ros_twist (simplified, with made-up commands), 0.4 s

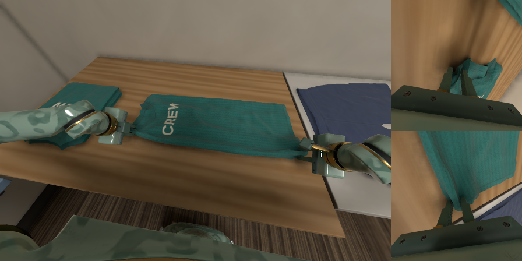R 446 -323 26, 48 0 -88, 88 -1 48, 21. L 451 305 27, 48 -1 -87, 87 0 48, 21. Base. Head 9 54. Camera 189 11 447, 58 9 -81, 15 -99 0

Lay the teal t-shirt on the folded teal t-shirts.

right_twist: {linear: {x: -0.014, y: 0.000, z: 0.041}, angular: {x: 0.00, y: 0.07, z: 0.00}}
right_gripper: {position: 0.035}
left_twist: {linear: {x: -0.014, y: 0.002, z: 0.043}, angular: {x: 0.00, y: 0.07, z: 0.00}}
left_gripper: {position: 0.035}
cmd_vel: {linear: {x: 0.000, y: 0.000}, angular: {z: 0.000}}
head: {pan: 0.00, tilt: 0.00}
